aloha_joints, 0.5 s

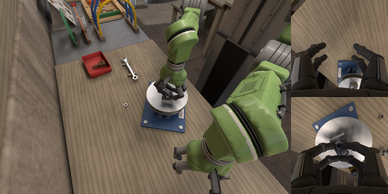R joints -41 -20 56 68 132 132 -125, 368 48 940, 0 0 -100, 47 -88 0, 12, tips 18 -15 131, 18 14 130, -18 6 129, -18 -6 129. L joints 17 -11 55 66 125 141 -110, 473 317 975, 0 0 -100, 78 -62 0, 69, tips 18 42 146, 18 -43 147, -18 -43 146, -18 43 146. Torso joints 835. Base. Camera 635 324 1416, -29 -52 -80, -87 49 0
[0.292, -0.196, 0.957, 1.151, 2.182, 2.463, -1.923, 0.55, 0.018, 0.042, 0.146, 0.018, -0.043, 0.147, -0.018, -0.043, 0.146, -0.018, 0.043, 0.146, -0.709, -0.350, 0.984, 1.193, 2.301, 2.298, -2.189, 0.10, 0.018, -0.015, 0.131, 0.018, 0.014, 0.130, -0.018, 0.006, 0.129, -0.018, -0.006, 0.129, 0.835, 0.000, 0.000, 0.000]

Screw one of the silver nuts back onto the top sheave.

[0.292, -0.194, 0.956, 1.150, 2.182, 2.463, -1.922, 0.55, 0.018, 0.043, 0.146, 0.018, -0.043, 0.147, -0.018, -0.043, 0.146, -0.018, 0.043, 0.146, -0.721, -0.312, 0.919, 1.226, 2.292, 2.308, -1.866, 0.00, 0.018, -0.009, 0.127, 0.018, 0.006, 0.127, -0.018, -0.001, 0.125, -0.018, 0.001, 0.125, 0.835, 0.000, 0.000, 0.000]
